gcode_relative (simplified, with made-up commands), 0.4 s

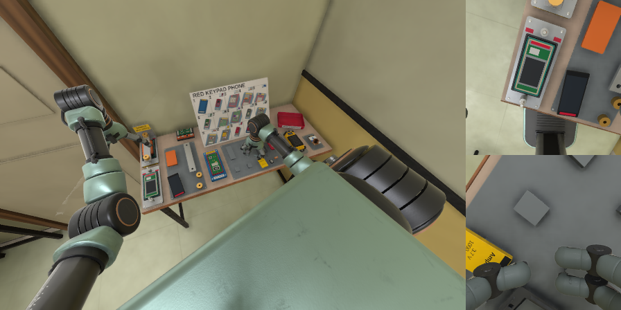R 442 -397 45, 2 1 -100, 89 46 2, 18, tips 0 -18 130, 12 17 131, -12 16 131. L 625 88 245, 0 0 -100, 0 -100 0, 126, tips 0 75 145, 12 -74 147, -12 -74 147. Base. Head -35 55. Camera 113 -43 735, 46 -32 -82, -57 -82 0

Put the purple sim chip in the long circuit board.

T1 G91 G1 X-49.3 Y-79.2 Z-3.4 A0.3 B-0.2 C-23.4 S17.7
